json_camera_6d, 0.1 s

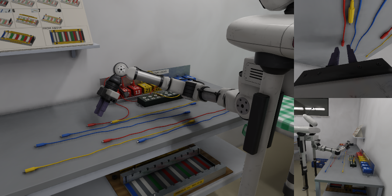R -224 68 1082, -45 89 -4, 62 28 -73, 24. Base. Camera 511, 0 -93 -36
{"arm": {"position": [-0.224, 0.068, 1.082], "rotation": [0.647, 0.350, 0.678, 0.619, 0.277, -0.734], "gripper": 0.024}, "base": [0.000, 0.000, 0.000]}

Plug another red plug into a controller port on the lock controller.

{"arm": {"position": [-0.224, 0.071, 1.083], "rotation": [0.647, 0.350, 0.677, 0.619, 0.278, -0.735], "gripper": 0.024}, "base": [0.000, 0.000, 0.000]}
